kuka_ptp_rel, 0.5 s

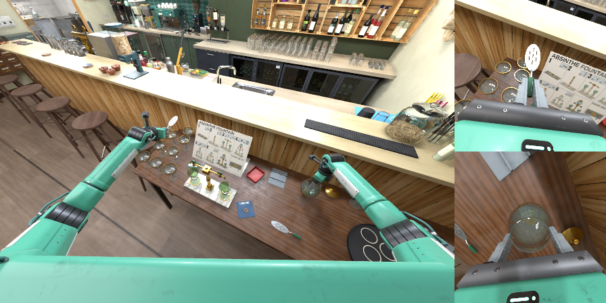R joints 29 42 -33 64 -129 79 -38, 595 -502 146, -1 0 -100, 67 -74 -1, 74. L joints 35 40 -33 81 -143 38 14, 801 361 368, 84 -15 -52, -17 -99 0, 11. Torso joints 920. Base. Camera 136 0 929, 67 1 -75, 1 -100 0

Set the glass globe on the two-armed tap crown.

R: PTP_REL {A1 2.61, A2 -1.39, A3 -3.19, A4 11.65, A5 -0.63, A6 8.19, A7 -4.05}
R: GRIP(64.4)
L: PTP_REL {A1 -0.01, A2 -0.09, A3 -0.04, A4 -0.15, A5 -0.05, A6 -0.10, A7 -0.04}
L: GRIP(0.2)
SET_torso({t1 1.0})
